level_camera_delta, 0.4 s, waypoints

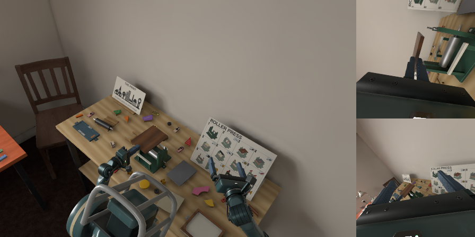R 218 801 591, -10 7 99, 95 30 7, 110. L -165 1105 906, 66 4 75, -6 100 1, 7. Base. Camera 1298, 3 69 72, 100 -5 0

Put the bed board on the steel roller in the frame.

R500500500 L512510508487500503493 B500500500
